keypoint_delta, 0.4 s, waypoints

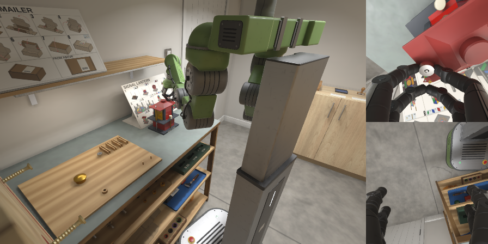R 527 546 1098, 0 100 0, -76 0 -65, 126, tips 18 -74 147, 18 74 147, -18 74 147, -18 -74 147. L -78 449 1164, -11 95 28, -94 -1 -34, 19, tips 18 16 146, 18 -19 147, -18 -7 142, -18 5 142. Base. Camera 635, 1 48 88, 100 -3 0

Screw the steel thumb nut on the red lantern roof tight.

R500500501i500500500m500500500 L482501502587501515545500465t500487495i500520492m500506498r500495498 B500500499
